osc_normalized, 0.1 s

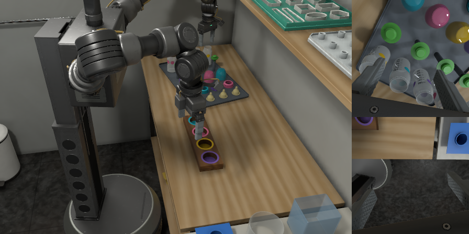R 420 -409 1178, 0 0 -100, 44 -90 0, 110. L 514 577 998, -1 -1 -100, -72 -70 1, 76. Base. Camera 406 -1261 1855, -3 80 -61, 100 4 1

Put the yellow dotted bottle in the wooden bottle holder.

[0.000, 0.000, 0.000, 0.000, 0.000, 0.000, -1.00, 0.023, 0.130, -0.057, 0.005, -0.001, 0.121, -0.38, 0.000, 0.000, 0.000]
